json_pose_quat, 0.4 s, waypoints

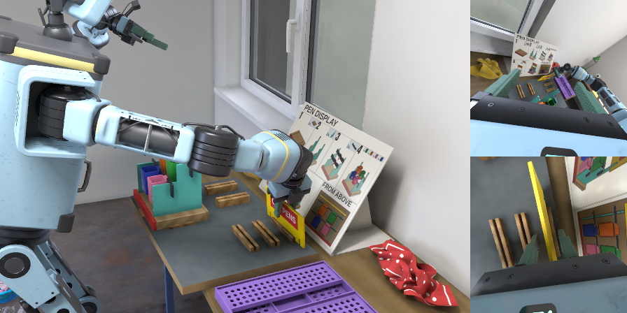R 602 -247 98, 9 35 -93, 100 1 10, 37. L 391 250 505, 65 -69 -31, -57 -72 40, 110. Base. Camera -66 -1401 804, 38 85 -38, 92 -40 1
{"right": {"position": [0.602, -0.247, 0.098], "rotation": [0.091, -0.687, -0.703, -0.158], "gripper": 0.037}, "left": {"position": [0.391, 0.250, 0.505], "rotation": [0.344, 0.796, -0.153, 0.475], "gripper": 0.110}, "base": [0.000, 0.000, 0.000]}

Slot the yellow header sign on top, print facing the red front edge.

{"right": {"gripper": 0.000}}
